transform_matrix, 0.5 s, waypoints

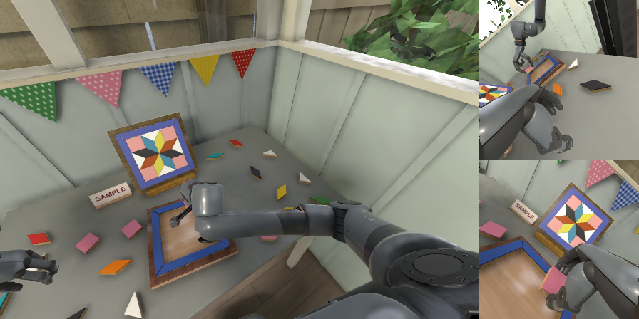R 510 27 83, 14 4 -99, 95 28 14, 47, tips 17 14 124, 26 78 125, 6 77 125, -13 41 61. L 402 447 76, 1 0 -100, -4 100 0, 52, tips 17 -13 124, 27 -81 125, 6 -81 125, -13 -40 66. Base. Camera 128 -25 625, 69 -22 -69, -30 -95 0
right matrix: -0.286 0.948 0.137 0.510 0.958 0.283 0.040 0.027 0.000 0.143 -0.990 0.083; gripper: 0.047; thumb: 0.017 0.014 0.124; index: 0.026 0.078 0.125; middle: 0.006 0.077 0.125; ring: -0.013 0.041 0.061
left matrix: -0.999 -0.040 0.005 0.402 -0.040 0.999 0.004 0.447 -0.006 0.004 -1.000 0.076; gripper: 0.052; thumb: 0.017 -0.013 0.124; index: 0.027 -0.081 0.125; middle: 0.006 -0.081 0.125; ring: -0.013 -0.040 0.066
base: 0.000 0.000 0.000

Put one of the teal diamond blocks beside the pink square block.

right matrix: -0.099 0.970 0.223 0.502 0.995 0.098 0.018 0.118 -0.005 0.224 -0.975 0.075; gripper: 0.033; thumb: 0.018 0.018 0.123; index: 0.026 0.076 0.125; middle: 0.006 0.074 0.124
left matrix: -1.000 -0.017 -0.001 0.387 -0.017 1.000 0.004 0.556 0.001 0.004 -1.000 0.062; thumb: 0.017 -0.012 0.124; index: 0.026 -0.081 0.125
